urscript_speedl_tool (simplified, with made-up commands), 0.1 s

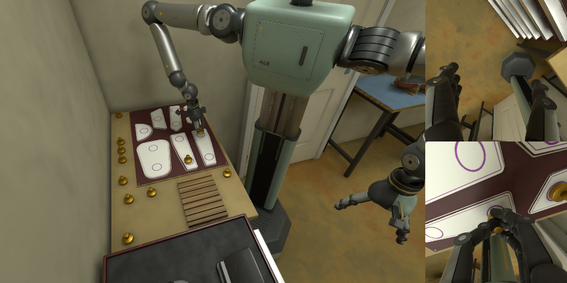R -63 762 941, 14 99 10, -5 -9 99, 3, tips 0 -7 144, 23 -1 143, 0 13 146, -23 5 146. L 433 560 311, 0 100 1, -86 0 51, 126, tips 0 76 145, 23 -74 147, 0 -74 147, -23 -74 147. Base. Camera 1676, 1 67 74, 100 -2 0

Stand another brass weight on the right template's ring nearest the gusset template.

right: speedl(in_tool([0.005, 0.003, 0.012, 0.00, 0.00, 0.00]), a=5)
right: rq_move(255)
right: set_thumb([0.000, 0.000, 0.000])
right: set_index([0.000, 0.000, 0.000])
right: set_middle([0.000, 0.000, 0.000])
right: set_ring([0.000, 0.000, 0.000])
left: speedl(in_tool([0.004, 0.001, 0.001, 0.00, 0.00, 0.00]), a=5)
left: rq_move(0)
left: set_thumb([0.000, 0.000, 0.000])
left: set_index([0.000, 0.000, 0.000])
left: set_middle([0.000, 0.000, 0.000])
left: set_ring([0.000, 0.000, 0.000])
set_base([0.000, 0.000, 0.00])
